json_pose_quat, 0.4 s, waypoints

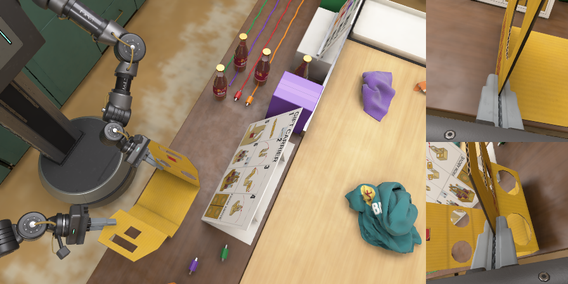R 628 -235 166, 72 48 -49, 0 -71 -70, 1. L 628 17 34, 86 -1 -50, -1 -100 0, 1. Base. Camera 966 -214 1125, -18 34 -92, 89 45 -1
{"right": {"position": [0.628, -0.235, 0.166], "rotation": [0.350, -0.850, 0.152, -0.363], "gripper": 0.001}, "left": {"position": [0.628, 0.017, 0.034], "rotation": [0.001, 0.867, -0.005, 0.499], "gripper": 0.001}, "base": [0.000, 0.000, 0.000]}

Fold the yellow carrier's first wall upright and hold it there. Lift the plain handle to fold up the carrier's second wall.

{"right": {"position": [0.633, -0.234, 0.166], "rotation": [0.348, -0.850, 0.154, -0.365], "gripper": 0.000}, "left": {"position": [0.631, 0.016, 0.034], "gripper": 0.000}}
